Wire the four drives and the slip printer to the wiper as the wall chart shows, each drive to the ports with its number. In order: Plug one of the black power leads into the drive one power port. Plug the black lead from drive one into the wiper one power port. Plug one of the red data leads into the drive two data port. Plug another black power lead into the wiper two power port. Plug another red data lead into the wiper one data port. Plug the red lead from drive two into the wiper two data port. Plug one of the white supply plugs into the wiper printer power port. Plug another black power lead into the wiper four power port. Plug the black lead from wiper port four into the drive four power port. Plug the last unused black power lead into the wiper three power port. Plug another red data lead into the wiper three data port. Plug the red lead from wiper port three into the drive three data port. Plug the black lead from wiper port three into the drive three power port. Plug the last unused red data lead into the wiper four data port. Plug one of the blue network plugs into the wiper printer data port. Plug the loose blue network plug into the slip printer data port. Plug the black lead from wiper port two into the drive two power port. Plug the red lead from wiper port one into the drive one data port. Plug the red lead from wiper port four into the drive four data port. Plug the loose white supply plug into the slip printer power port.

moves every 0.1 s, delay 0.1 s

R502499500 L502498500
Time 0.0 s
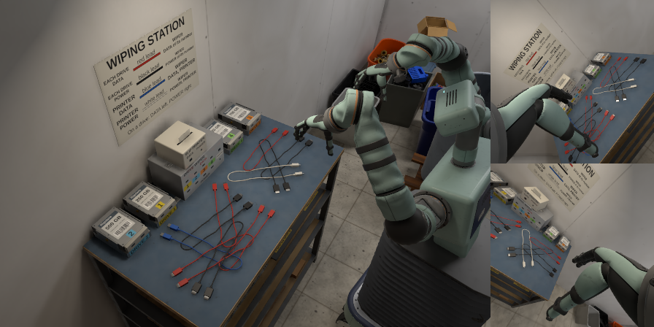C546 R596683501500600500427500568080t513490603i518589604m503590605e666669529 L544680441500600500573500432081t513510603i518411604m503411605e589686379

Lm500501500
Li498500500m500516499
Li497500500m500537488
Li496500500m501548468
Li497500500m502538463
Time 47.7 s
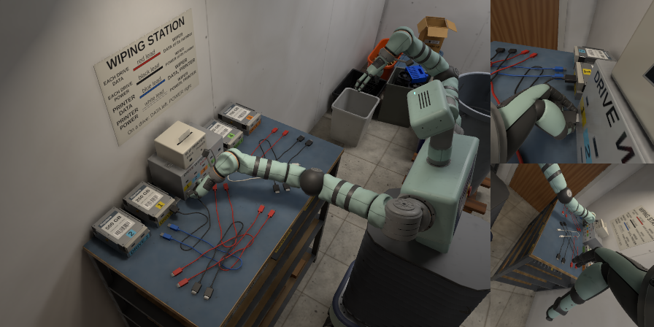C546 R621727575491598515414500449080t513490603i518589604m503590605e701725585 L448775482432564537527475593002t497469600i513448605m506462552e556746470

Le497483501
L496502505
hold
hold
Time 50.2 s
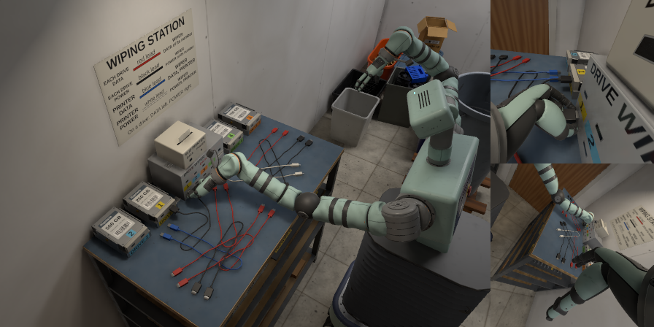C546 R620727575491598515414500449080t513490603i518589604m503590605e701725585 L449777483434563540542486590011t501474601i512440605m506462552e552770454

L514497488494510505500t508508502m499501509
L514496488493510505500t507504502i500499500m499500506
L512497490494508504500t505502501i500501500m500500506e504519483
R500499498 L500496499500500501500m500500503
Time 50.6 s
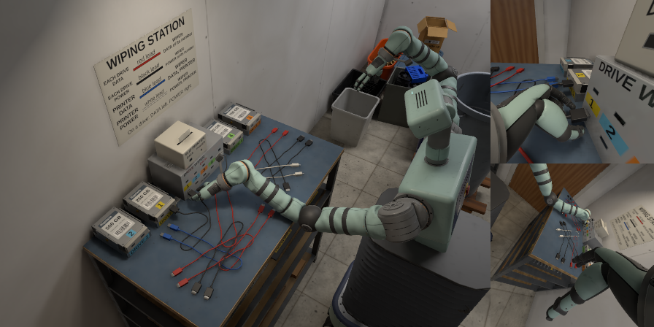C546 R621727575491598515414500449080t513490603i518589604m503590605e702725585 L453776480435563543551494586020t510483604i513437605m505463560e556777450

Lt502501500
hold
hold
Lt501500500
hold
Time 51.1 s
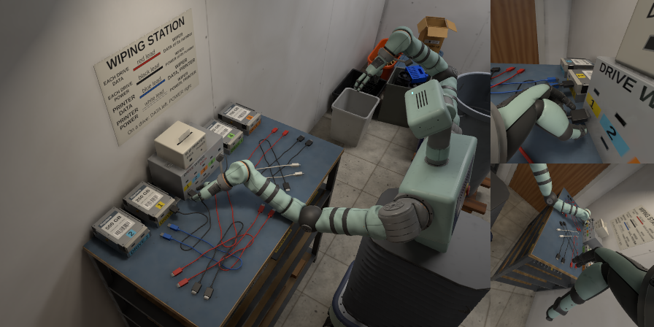C546 R620727575491598515414500449080t513490603i518589604m503590605e702725585 L453775479435562543551495586021t512484604i513437605m505463562e556777450

Le505496513
Le511493525
Le513490528
L501499499500500500500e512487527
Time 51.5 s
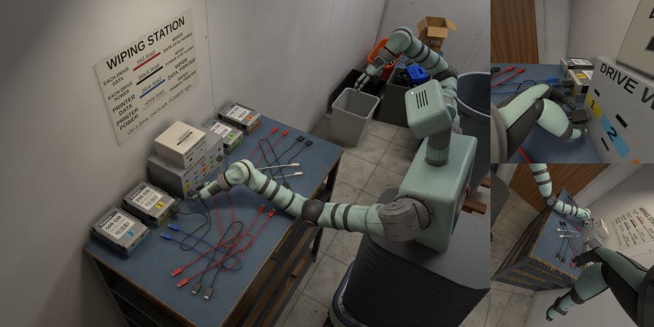C546 R620727575491598515414500449080t513490603i518589604m503590605e702725585 L453775479435562543552495585021t513484604i513437605m505463562e560775459

Le511484526
L501499499e510481524
Le508479522
Le507477520
